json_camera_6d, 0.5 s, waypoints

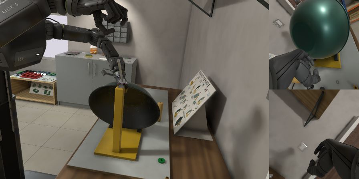R -42 -162 541, 57 80 18, 81 -50 -31, 10, tips 14 23 90, 14 56 92, 5 36 62, -9 34 55, -18 33 50. L -69 53 1048, -6 95 29, -53 -28 80, 6, tips 15 -26 91, 15 -53 92, 5 -36 62, -8 -34 55, -18 -33 50. Base. Camera 538, 8 -94 -33
{"right": {"position": [-0.042, -0.162, 0.541], "rotation": [0.157, -0.317, 0.935, 0.809, -0.503, -0.306], "gripper": 0.010, "thumb": [0.014, 0.023, 0.090], "index": [0.014, 0.056, 0.092], "middle": [0.005, 0.036, 0.062], "ring": [-0.009, 0.034, 0.055], "little": [-0.018, 0.033, 0.050]}, "left": {"position": [-0.069, 0.053, 1.048], "rotation": [-0.848, 0.107, -0.519, -0.526, -0.279, 0.803], "gripper": 0.006, "thumb": [0.015, -0.026, 0.091], "index": [0.015, -0.053, 0.092], "middle": [0.005, -0.036, 0.062], "ring": [-0.008, -0.034, 0.055], "little": [-0.018, -0.033, 0.050]}, "base": [0.000, 0.000, 0.000]}

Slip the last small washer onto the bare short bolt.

{"right": {"position": [-0.042, -0.162, 0.541], "rotation": [0.157, -0.316, 0.936, 0.809, -0.503, -0.305], "gripper": 0.010, "thumb": [0.014, 0.023, 0.090], "index": [0.014, 0.056, 0.092], "middle": [0.005, 0.036, 0.061], "ring": [-0.009, 0.034, 0.055], "little": [-0.018, 0.033, 0.049]}, "left": {"position": [-0.095, 0.153, 1.098], "rotation": [-0.804, 0.136, -0.579, -0.593, -0.270, 0.759], "gripper": 0.006, "thumb": [0.015, -0.027, 0.091], "index": [0.015, -0.053, 0.092], "middle": [0.005, -0.036, 0.063], "ring": [-0.008, -0.034, 0.055], "little": [-0.018, -0.033, 0.050]}, "base": [0.000, 0.000, 0.000]}
